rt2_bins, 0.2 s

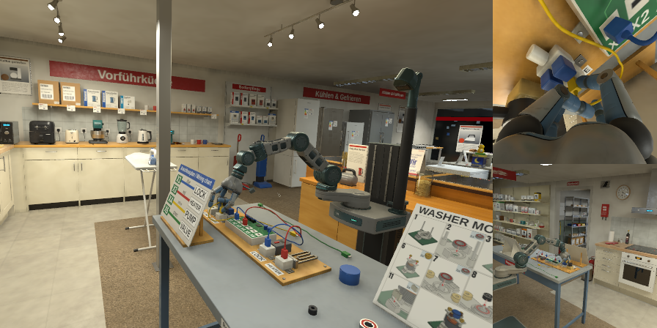R 785 -149 66, 43 1 -90, 90 3 43, 13, tips 0 30 117, 16 0 155, 0 62 158, -17 0 155. Base. Camera 1295 1003 467, -47 -87 -15, -88 47 5

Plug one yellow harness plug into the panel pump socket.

0 128 128 128 128 128 128 232 128 128 128 125 128 126 128 128 128 130 128 127 128 128 128
